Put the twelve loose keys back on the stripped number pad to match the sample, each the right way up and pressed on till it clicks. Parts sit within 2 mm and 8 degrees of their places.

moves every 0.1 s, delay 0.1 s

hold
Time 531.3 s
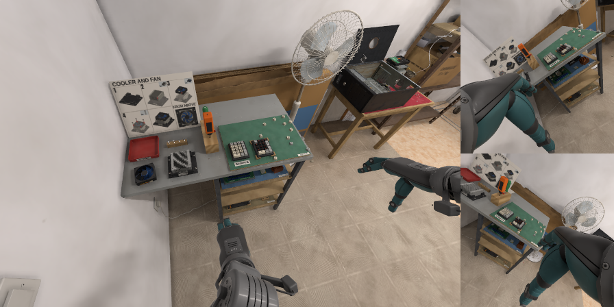C554 R600617303499600499477500597096t515488623i521606624m504606625r487607622e624629218 L503638270500600501523501403096t515512623i521394624m504394625r487393622e462650197

Le495500505
Le488500513
Le483500518
Le487499515
hold
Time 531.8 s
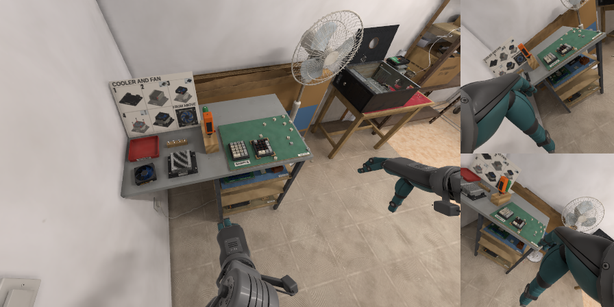C554 R600617303499600499477500597096t515488623i521606624m504606625r487607622e624629218 L503638270500600501523501403096t515512623i521394624m504394625r487393622e458651202

hold
hold
B503500500
B511500498
B522500497
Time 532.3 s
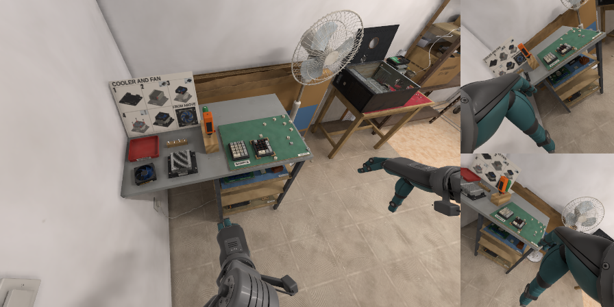C554 R600617304499600499477501597096t515488623i521606624m504606625r487607622e624629218 L503638270500600501523501403096t515512623i521394624m504394625r487393622e456650203

B532500495
B541500494
B550500493
B557501492
B563501491
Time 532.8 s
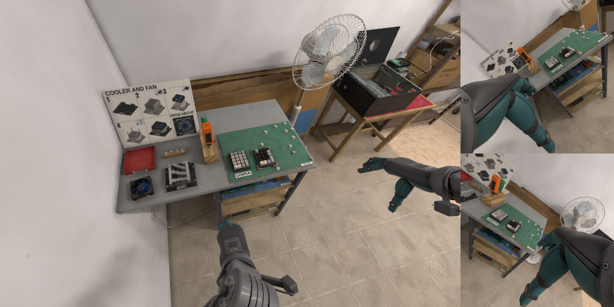C553 R601617309499600499478500598096t515488623i521606624m504606625r487607622e626629221 L504638276500600501522501403096t515512623i521394624m504394625r487393622e457650206

B567501490
B570502490
B572503490
B571503490
B569504490
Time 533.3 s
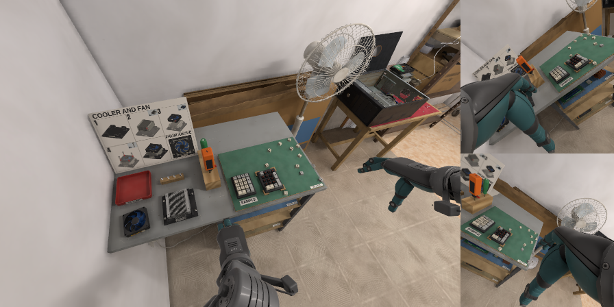C554 R600616305499600499478500597096t515488623i521606624m504606625r487607622e625628216 L502637272500600501522501403096t515512623i521394624m504394625r487393622e456650201

B565504490
B561504491
B554504492
B547504494
B538503495
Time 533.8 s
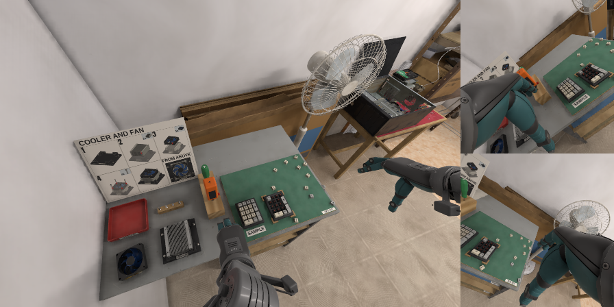C554 R601615309499600499478500598096t515488623i521606624m504606625r487607622e625627221 L504636276500600501522501402096t515512623i521394624m504394625r487393622e457648207

B529502496
B518502497
B508501498
hold
hold
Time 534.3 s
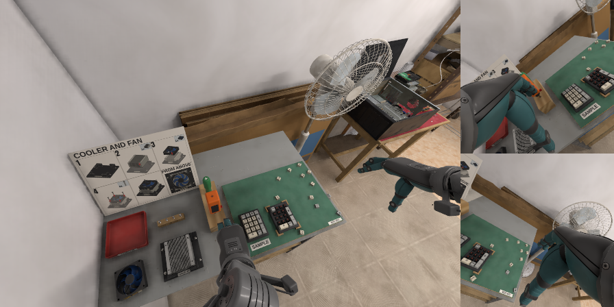C554 R605614301499600499479501598096t515488623i521606624m504606625r487607622e628626215 L507635269500600501521501402096t515512623i521394624m504394625r487393622e460648203

hold
hold
hold
hold
Ri499500500m500495500r500499500
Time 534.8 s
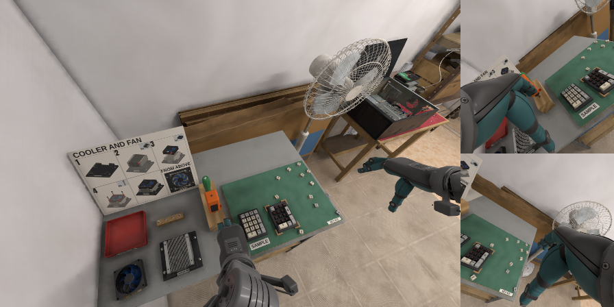C554 R602614309499600499477500597096t515488623i521606624m504606625r487607622e627626224 L505635276500600501523501403096t515512623i521394624m504394625r487393622e458648209

Ri497500500m500471496r500482501
Ri495500500m501447477r501452490
Ri495500500m502447460r502437461
Rm502468455r502456449
Rr502482461
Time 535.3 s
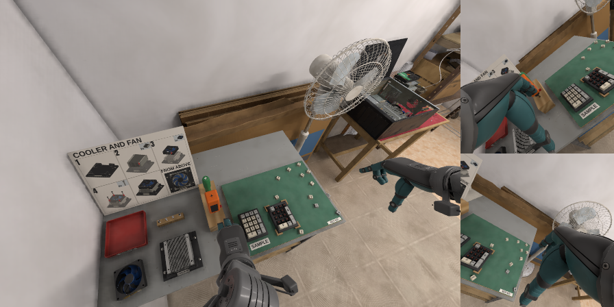C554 R602614309499600499477500597074t515488623i516605624m505549595r489547598e627626224 L505635276500600501523501403096t515512623i521394624m504394625r487393622e458648209

Rm500499489r501498480
Rm500500497r500500492
hold
Rr500500498
hold
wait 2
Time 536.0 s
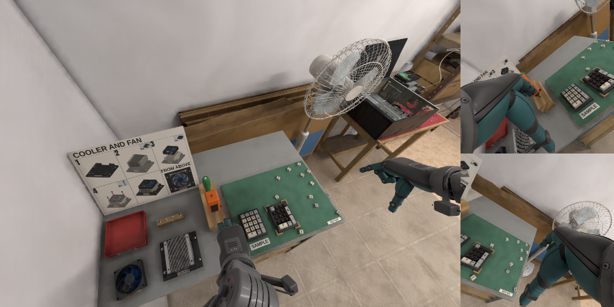C554 R602614309499600499477500597072t515488623i515605624m506544575r490540566e627626224 L505635276500600501523501403096t515512623i521394624m504394625r487393622e458648209

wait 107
R501502501499502500500t500505502i500490502
R501506503498505501500t500512501i500483498
R503516507495512503500i500484497
R506527512491519505500t500511499i500487489
R509540517487527507500t500510494i501488485
R512550521485532508500t500512487i501489487
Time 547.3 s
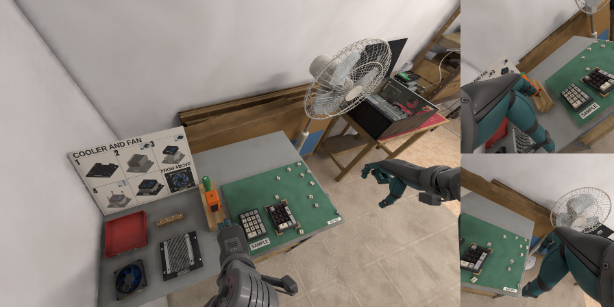C554 R603621312495600492493507599049t515500624i515585620m506544575r490540566e626626225 L505635276500600501523501403096t515512623i521394624m504394625r487393622e458648209

R513558524485535509500t500512484i501491493
R514561525485536509500t501511487i501491498
R515562525484536509500t501512494i501492500
R515563524484536509500t501510498
R515563524484535508500t501509500
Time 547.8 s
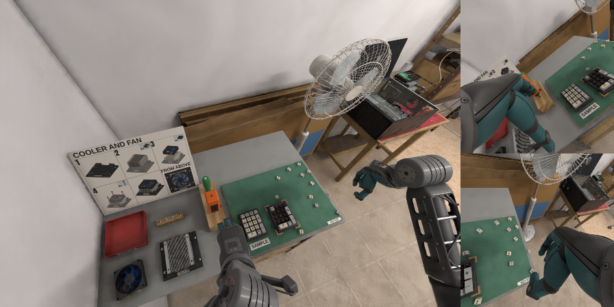C554 R609650323468592475546538580022t516519607i517569608m506544575r490540566e622630232 L505635276500600501523501403096t515512623i521394624m504394625r487393622e458648209

R515562524485534508500t500501499i501496498m500500499r500500499
R514560523487530507500t500498500i500498500r500501500
R512557521490525506500t500501500r500500501
R510547517493516503500r500500501
R507535513497509501500t501504500m500500501
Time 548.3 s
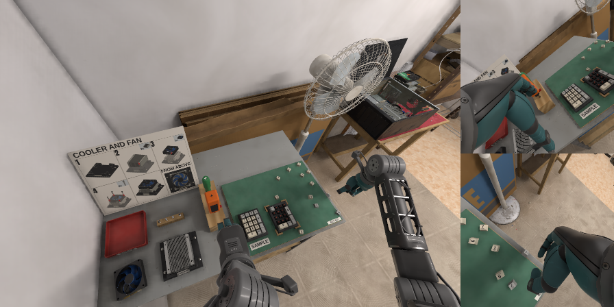C554 R615681334442578477572562532015t517525607i517565608m506544574r490541566e611633248 L505635276500600501523501403096t515512623i521394624m504394625r487393622e458648209

R505521509t500506498i501493498m500500499r500500498
R502511504t500502500i500499500m500500501r500500499
R501504502t500504498i501495498m500500499r500500499
Rt500499501i499503501m500500501r500500501
R500500500500500500500
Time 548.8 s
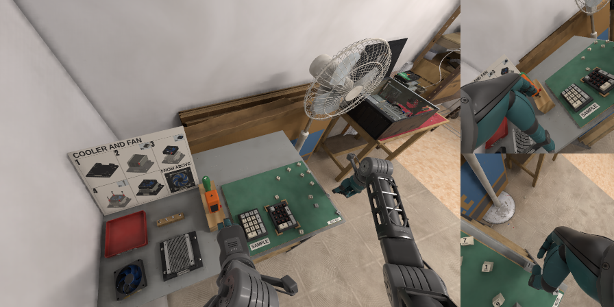C554 R617692338440577480573564524007t517531606i518562607m506543574r490540565e608632253 L505635276500600501523501403096t515512623i521394624m504394625r487393622e458648209

hold
Rt500495500i500505500
R499500501
R499501501i500503500
R497503501
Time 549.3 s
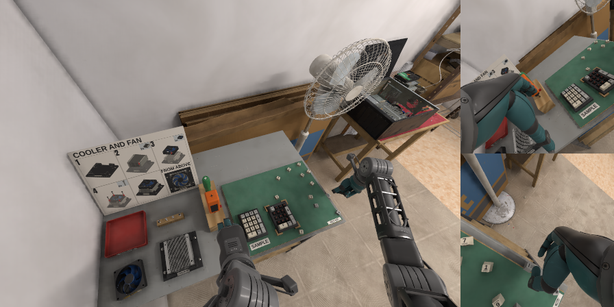C554 R617692338440577480573564524014t517527606i518567608m506544574r490540566e608632253 L505635276500600501523501403096t515512623i521394624m504394625r487393622e458648209

R495505500
R493507499
R493509498
R493509498
R494509498
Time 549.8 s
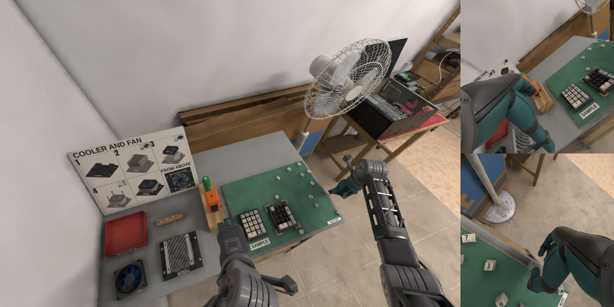C554 R614695338440577480573564524015t517526606i517568608m506544574r490540566e607633253 L505635276500600501523501403096t515512623i521394624m504394625r487393622e458648209

R495506499
R497504499
R498502499
hold
hold
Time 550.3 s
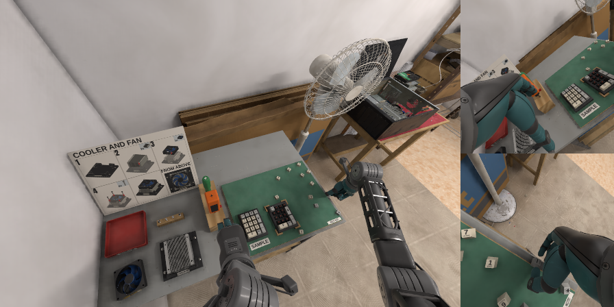C554 R612698337440577480573564524015t517526606i517568608m506544574r490540566e606634252 L505635276500600501523501403096t515512623i521394624m504394625r487393622e458648209

hold
R500500501t500505500i500495500
hold
R501500500i500495500
R501500500i501495500
Rt500501500i501495500
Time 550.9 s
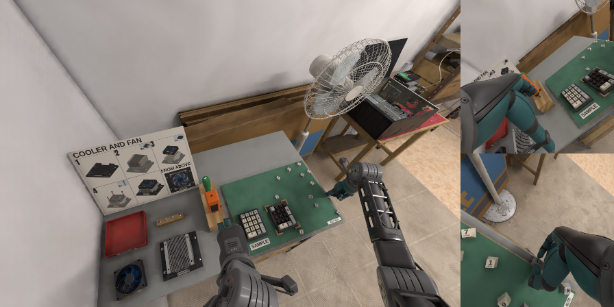C554 R612698338440577480573564524008t517530606i518563608m506543574r490540566e606634252 L505635276500600501523501403096t515512623i521394624m504394625r487393622e458648209

Rt500502500i501495500
Rt500503500i500495500
Rt500503500i500495500
Rt500499500i500499499
Rt501502498i501497497m500500499r500500499
